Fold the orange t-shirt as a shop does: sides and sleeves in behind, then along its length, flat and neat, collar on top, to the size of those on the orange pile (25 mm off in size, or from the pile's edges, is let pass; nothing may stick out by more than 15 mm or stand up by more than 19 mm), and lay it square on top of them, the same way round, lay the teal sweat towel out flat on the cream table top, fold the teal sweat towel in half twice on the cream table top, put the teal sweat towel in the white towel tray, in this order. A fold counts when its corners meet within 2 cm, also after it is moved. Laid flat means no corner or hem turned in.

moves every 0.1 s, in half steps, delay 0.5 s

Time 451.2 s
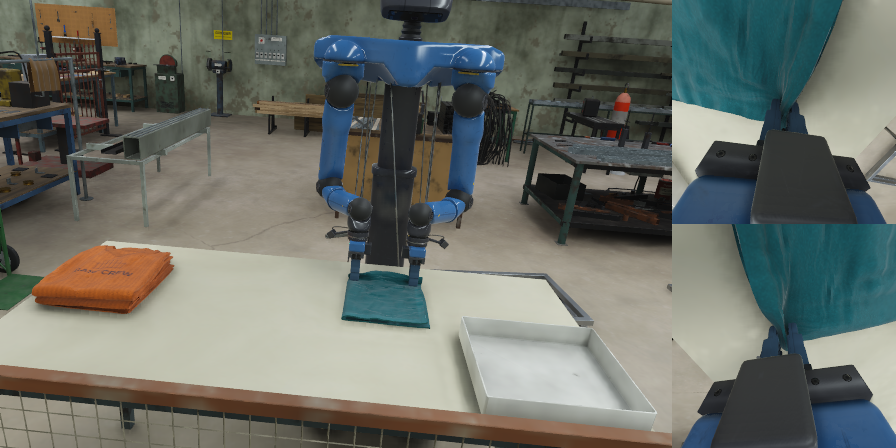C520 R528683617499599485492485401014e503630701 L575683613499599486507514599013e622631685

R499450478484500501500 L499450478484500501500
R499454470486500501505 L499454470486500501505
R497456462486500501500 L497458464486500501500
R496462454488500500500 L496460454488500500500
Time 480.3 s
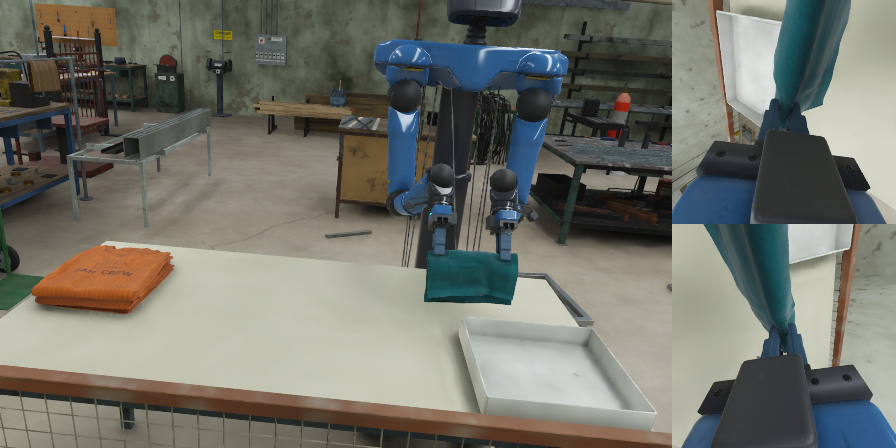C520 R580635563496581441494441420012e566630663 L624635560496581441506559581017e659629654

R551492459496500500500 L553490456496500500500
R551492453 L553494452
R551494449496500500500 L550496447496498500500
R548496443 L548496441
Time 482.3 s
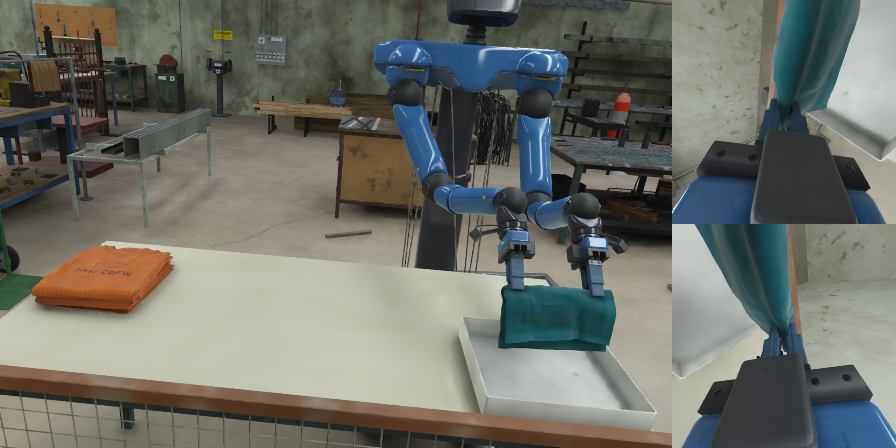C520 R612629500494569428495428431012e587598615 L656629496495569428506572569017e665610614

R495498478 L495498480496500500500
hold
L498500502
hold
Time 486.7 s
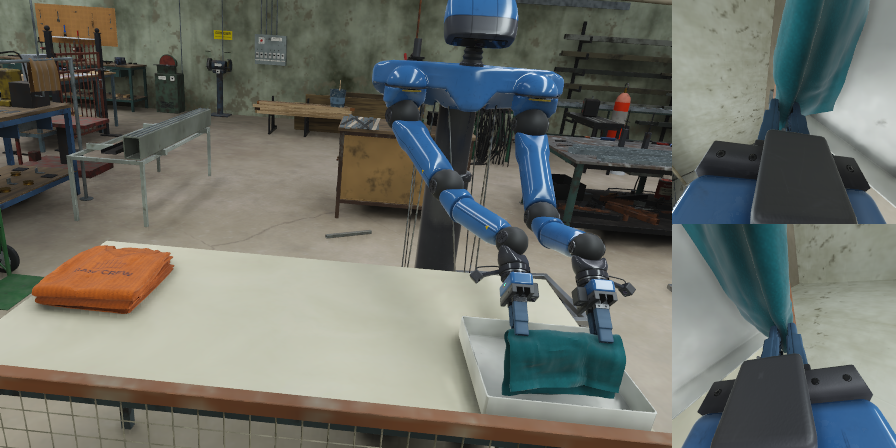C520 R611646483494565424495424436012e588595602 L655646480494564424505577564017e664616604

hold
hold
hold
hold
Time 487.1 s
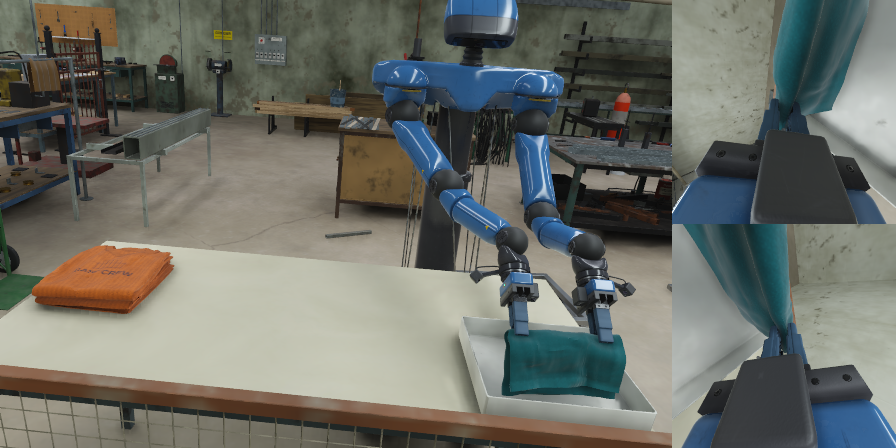C520 R611646483494565424495424436012e588595602 L655646480494564424505577564017e664616604

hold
R490504502498500494500 L490496502500500494500
R480512503498500488500 L480492503500498488500
R476518503498500486500 L476492505498498484500
R478518507498500486500 L478494509500500484500
R489526528502498488500 L491506528504500488500
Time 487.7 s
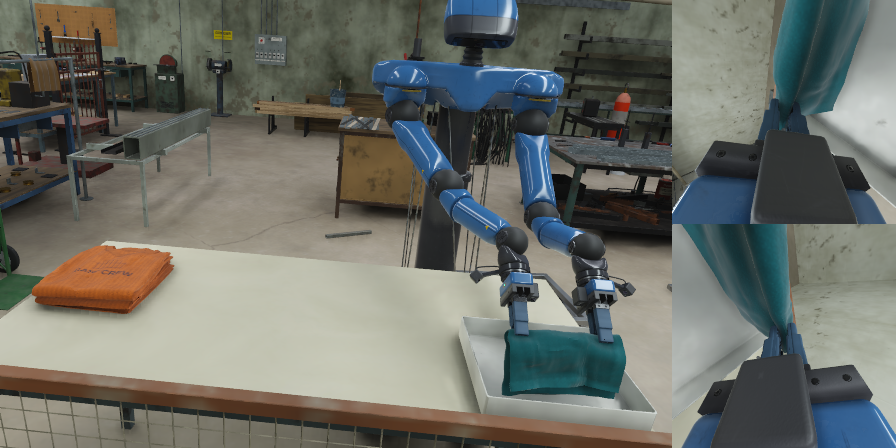C520 R611646483494565424495424436012e588595602 L655646480494564424505577564017e664616604

R499528550508498492500 L499518548506500494500
R506530558510500498500 L506526556508498498500
R510528554508500500500 L510526554508498500500
R511528548510500504500 L513532550510500502500
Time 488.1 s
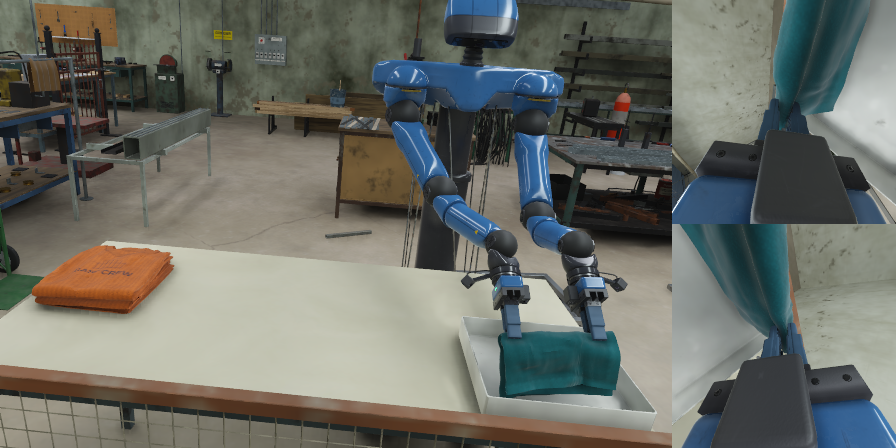C520 R607649484501564423487424437012e584603605 L651645481502564424513576564017e660616604

R513526544514498508500 L517538546514500506500
R515526540514498510500 L517542540514498510500
R513526534514500510500 L515542534514498510500
R509516522 L511524520
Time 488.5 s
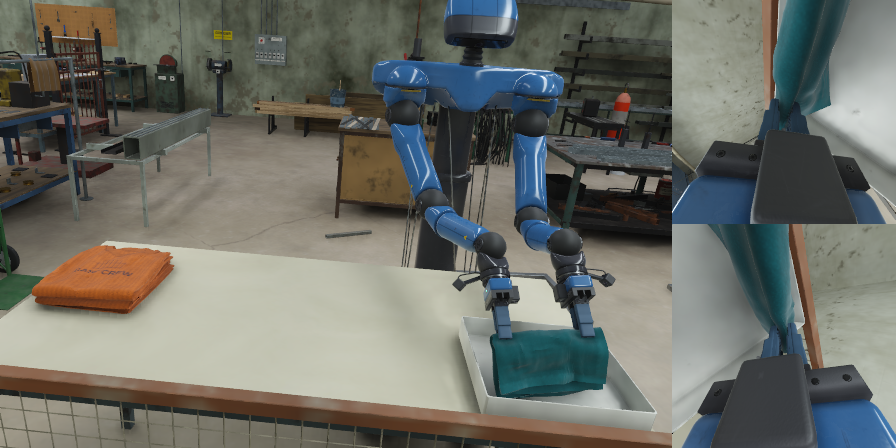C520 R608656495504568427485428432012e582616614 L651650492504568427514572568017e660624612

R502504508 L504508508
hold
hold
hold
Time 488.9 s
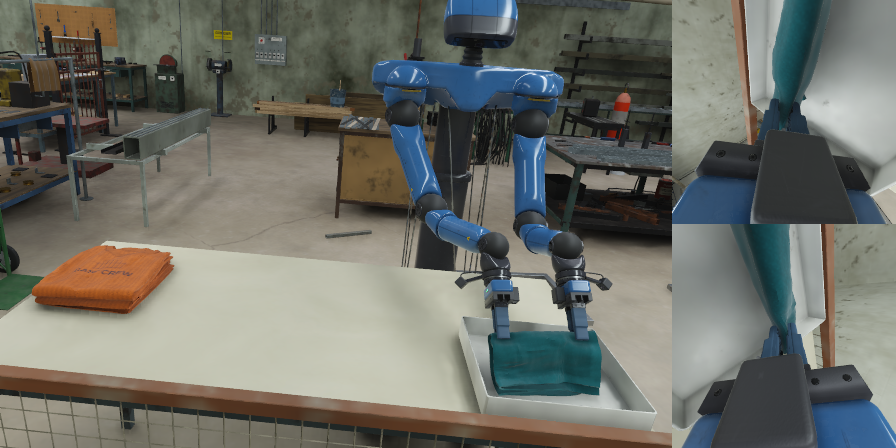C520 R611662504500575434490434425012e584619618 L655659501500576435510565575017e663629617

hold
hold
R494498496498500494500 L496486496498500494500
R490496492496500486500 L490472492496500486500
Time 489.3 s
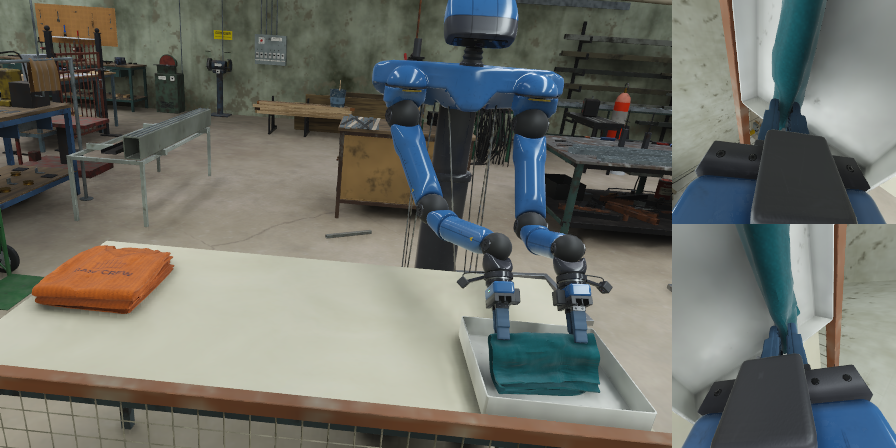C520 R611662505500576435491435424012e584619618 L655660502500576435509564576017e663629618

R486492486495500482500 L484464486495500482500
R485488480493500482500 L481462481493500482500
R487486476491502482500 L483460476491500482500
R489488474491502482500 L483462474491502482500
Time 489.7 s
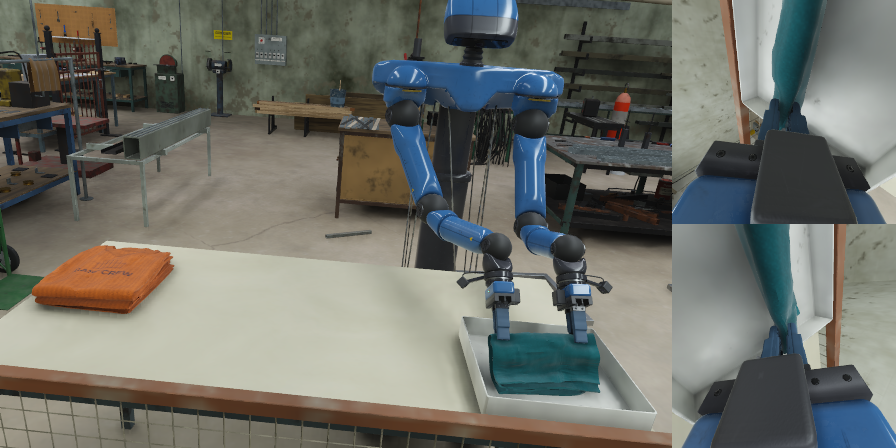C520 R611662504501575434490435425012e583620618 L655659501501576435510565576017e663629618

R489490472492502484500 L485466472492502484500
R491490472494502488500 L485470472494502486500
R491492474496502490500 L489476474494502490500
R493492478496502494500 L491484478
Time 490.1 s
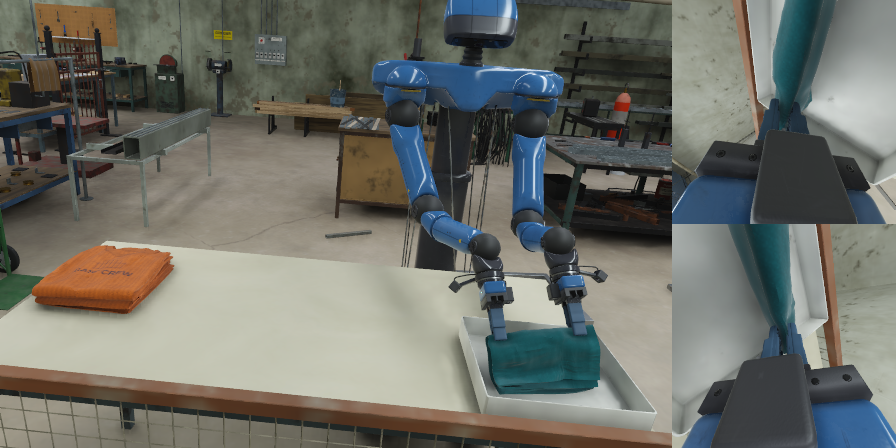C520 R608660500510571431480433428012e580620618 L651651497511572431519566572017e659626614

L496490488496500498500
R500498498
hold
hold
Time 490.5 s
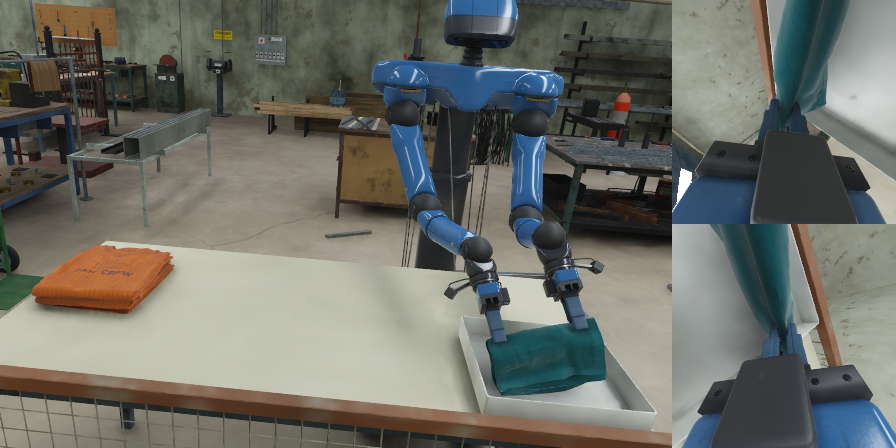C520 R606659495516567428474432431012e578619615 L648645492516567428527567569017e656622611

hold
hold
hold
hold
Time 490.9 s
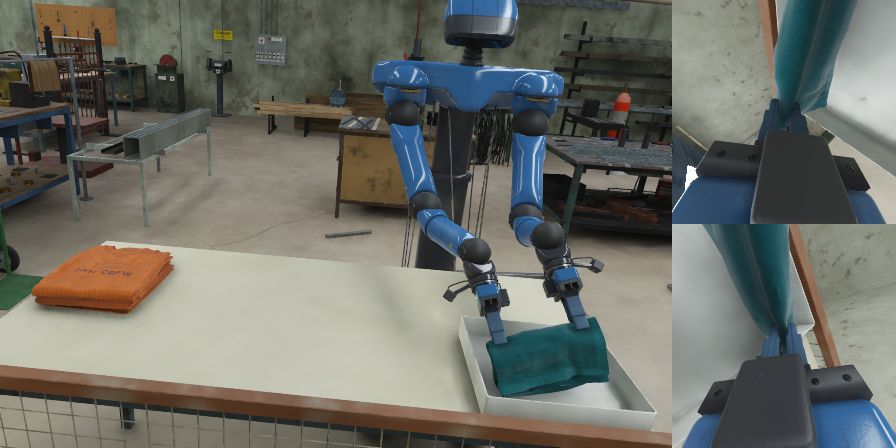C520 R606658492517566427472432433012e577616613 L648644489517566427528568568017e655620609

hold
hold
hold
hold
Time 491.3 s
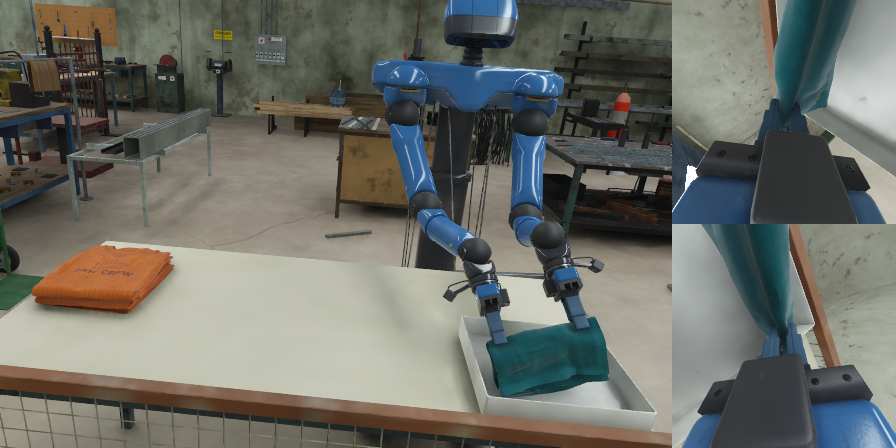C520 R606658492517566427472432433012e577616613 L647644489517566427528568568017e655620609

R500500502 L502500502
R504506508500498498500 L504502512502498498500
R508512516504494496500 L509506524504494496500
R511518524506490494500 L511510534506492494500
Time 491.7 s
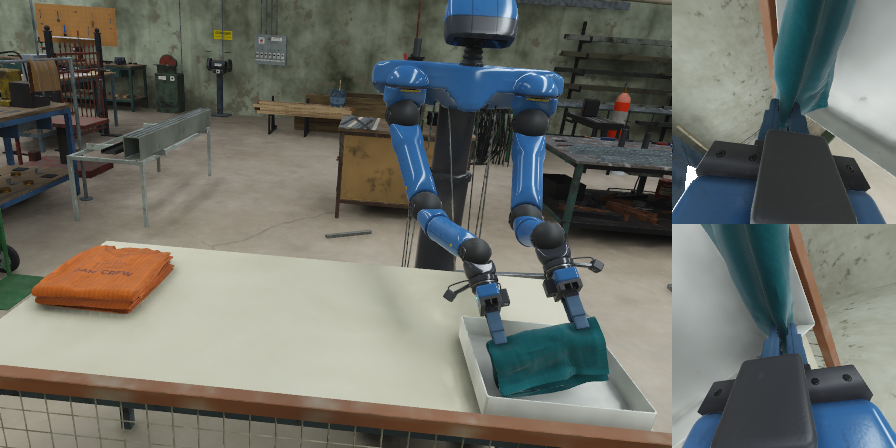C520 R606658492517566427472432433012e577616613 L648644489517566427528568568017e655620609

R513520528508488494500 L511514540508488494500
R513522530508488496500 L513516542508486496500
R515524528508486496500 L513518542508486496500
R515524524510484498500 L513520542510484496500
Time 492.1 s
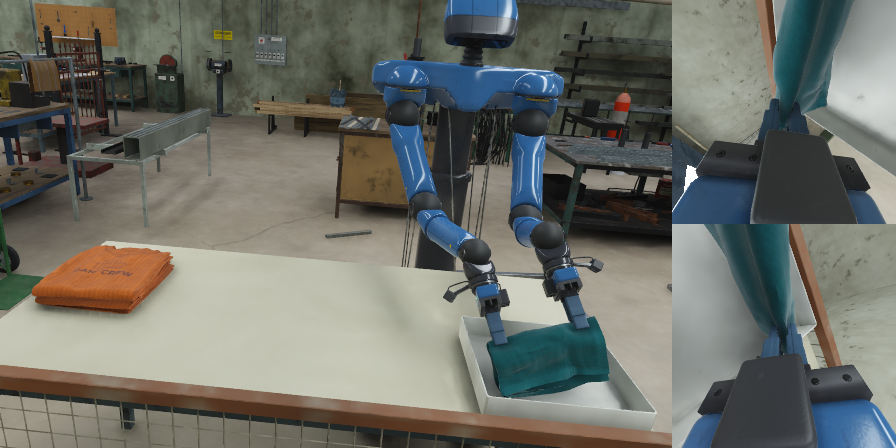C520 R607660494519566428473433431012e577618614 L648645492519567428527567569017e655622610

R513524524514484500500 L513520540512484500500
R511518520512488502500 L511520532512488502500
R507514518508492504500 L511520526510490504500
R504506510504496504500 L506512514
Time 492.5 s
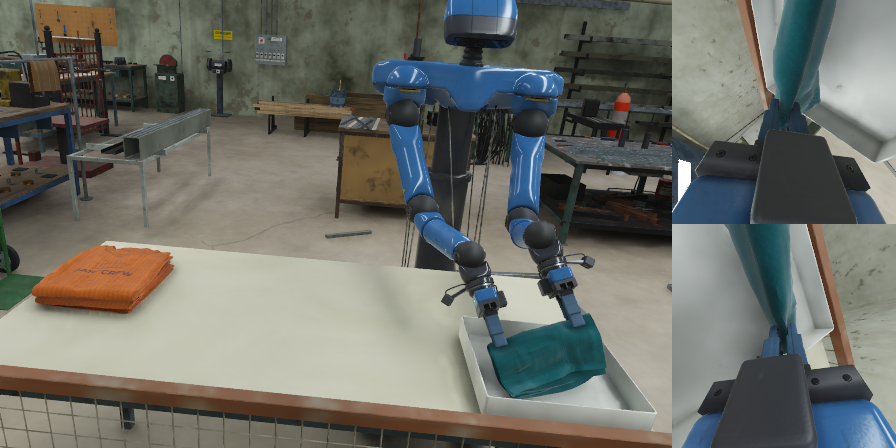C520 R610664500528569434477438425012e576621617 L651648501528570434523562575017e654625615

R502502504502498502500
L500498502
hold
hold
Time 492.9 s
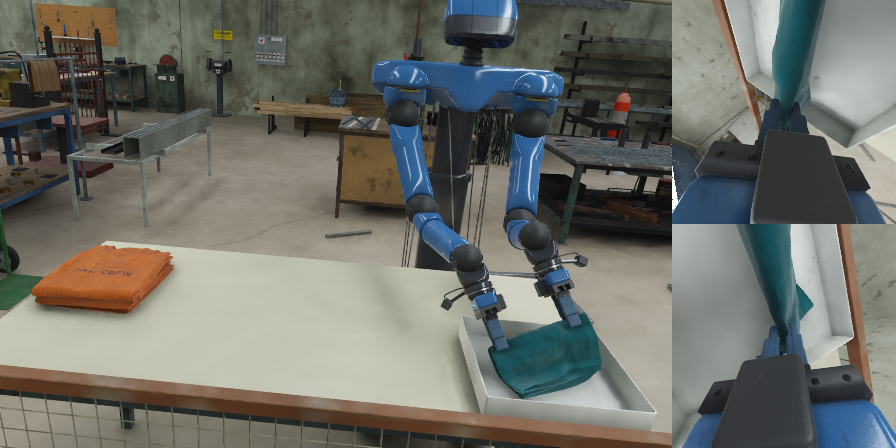C520 R612669504534575442485444419012e575620616 L653653508534575443515555582016e654627616

hold
hold
hold
R500496498498514498500 L501494480498512498500
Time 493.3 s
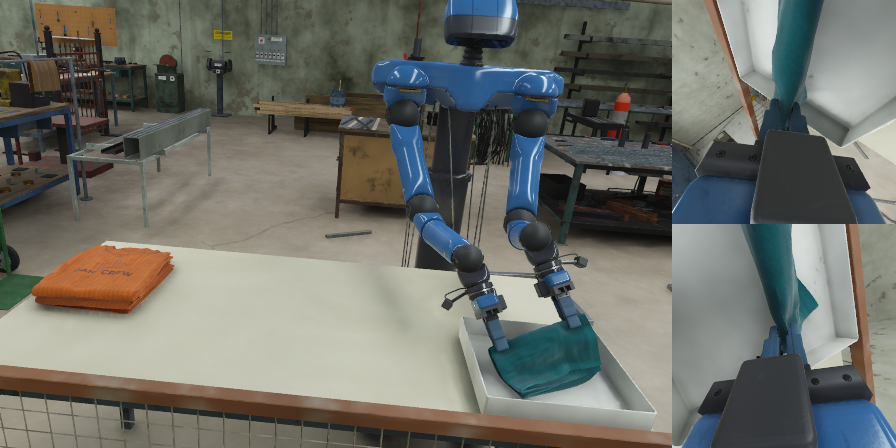C520 R612669505534575444486445418012e576620616 L654653509534576444514555582016e654627617

R500494496496526496500 L501488460496526496500
R502494496496532496500 L499486452496532496500
R502494494496534496500 L499488450494534496500
R502496494496532498500 L497490452494532498500
R502498498496526502500 L495496462496526500500
R500502502498510504500 L500506490498510504500
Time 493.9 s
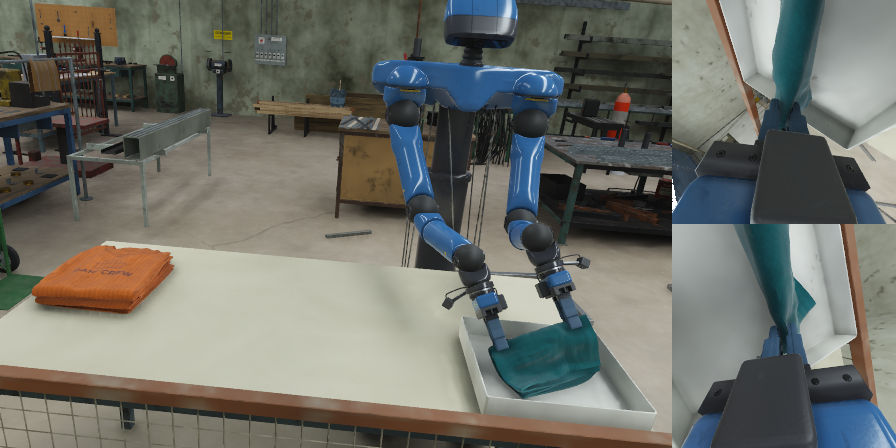C520 R612669504530574440480444420012e576620617 L654653505531575441520555581016e654627616

R500506508500492508500 L507516518500494508500
R500508512504482510500 L513524536502482510500
R502508514506480512500 L515526542504478512500
R504510516506480514500 L515530542506480514500
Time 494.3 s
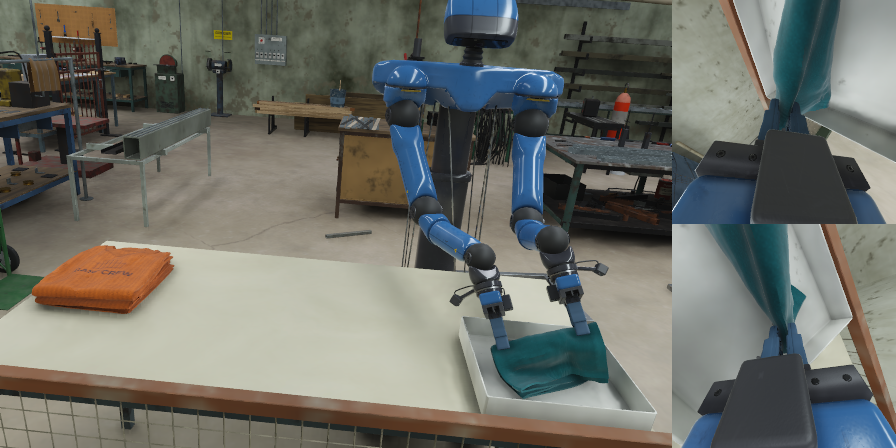C520 R613668503515572432459442430012e580622620 L653651494516572433540557571016e658623611

R507510518506482516500 L515532540506484514500
R509510520508486516500 L517534536506486516500
R509508518508490516500 L515534532508490516500
R504504512 L509520518506494510500
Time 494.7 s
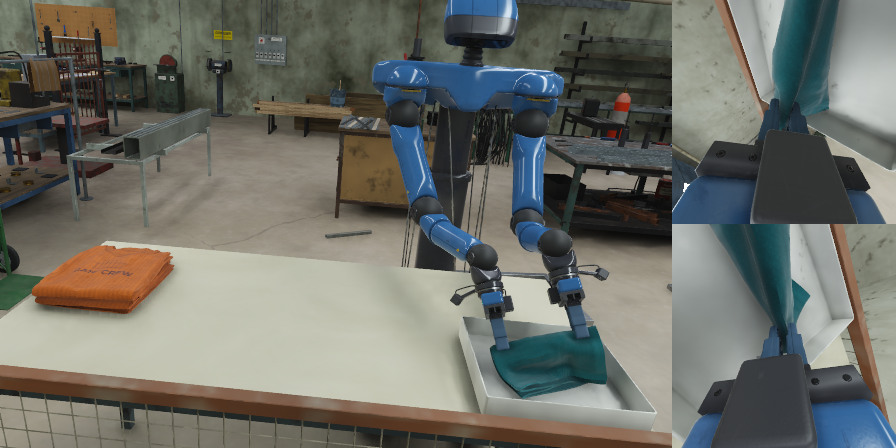C520 R613670505517574435471441425012e580622620 L655656500517574435529559576016e659627616

R500500504502498504500
hold
hold
R498476498494502504500 L500482496494502504500
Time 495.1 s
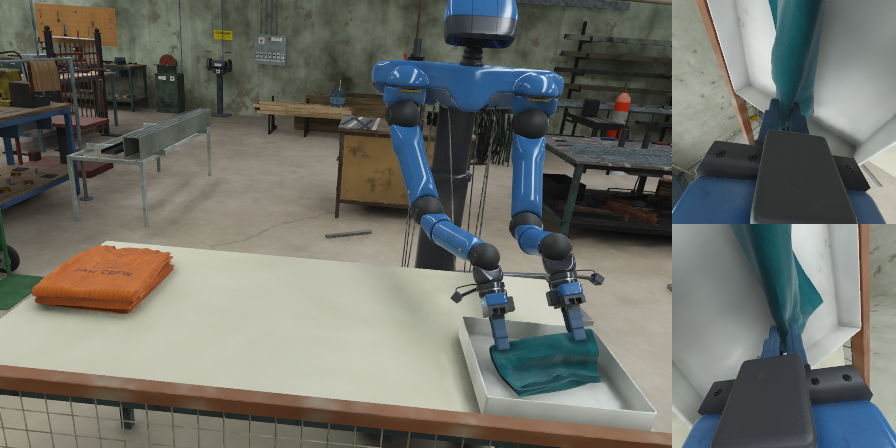C520 R615672509514580441486443419012e581622620 L658663508514580441514557581016e661631620

R496452494488504510500 L500466492488504510500
R496440490484504512500 L500458488484504512500
R496436486482504513500 L498454484482504513500
R493434480482504515500 L495454478482504513500
